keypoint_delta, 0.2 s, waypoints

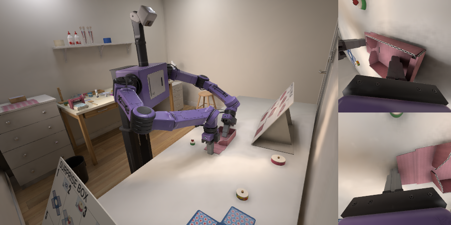R 168 540 742, 0 100 -1, 64 1 77, 0. L 287 536 887, -36 76 -54, 54 64 55, 0. Camera 552, -3 37 93, 100 9 0

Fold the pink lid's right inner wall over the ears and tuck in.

R503498502501500501501500501 L500506500503505504498500499
